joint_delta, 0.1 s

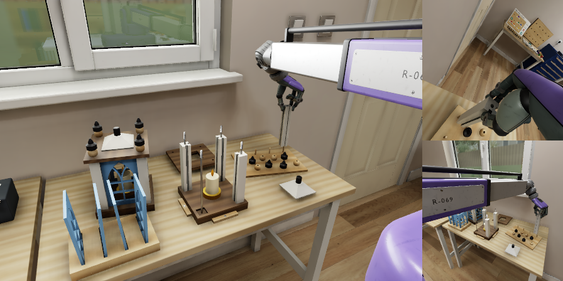R joints 8 84 292 -37 -86 94, 810 -222 209, 0 0 -100, -15 -99 0, 20, tips 15 28 122, 24 63 123, 6 63 122, -8 29 69, -16 30 61. Torso joints 708. Base. Camera 20 427 550, 82 -35 -44, -38 -92 1

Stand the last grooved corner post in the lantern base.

R475521450502540411485t502518494i499490497m500491496r500500499l501500502 B500500500
